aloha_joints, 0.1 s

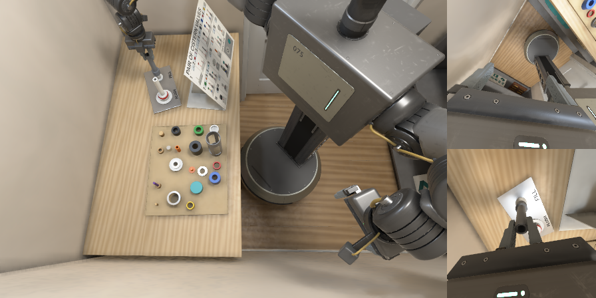R joints 111 83 -129 89 -72 3 -138, 367 -647 170, 0 0 -100, -80 59 0, 23. L joints -10 139 37 140 -57 48 160, 304 317 471, -11 0 -99, -23 -97 3, 110. Torso joints 815. Base. Camera 530 178 1045, -17 -29 -94, -79 62 -5
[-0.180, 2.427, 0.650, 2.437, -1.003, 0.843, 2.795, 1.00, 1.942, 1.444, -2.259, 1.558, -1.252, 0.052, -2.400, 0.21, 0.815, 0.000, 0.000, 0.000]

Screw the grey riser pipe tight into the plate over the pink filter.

[-0.180, 2.427, 0.649, 2.436, -1.004, 0.843, 2.794, 1.00, 1.904, 1.436, -2.268, 1.550, -1.203, 0.053, -2.397, 0.11, 0.815, 0.000, 0.000, 0.000]
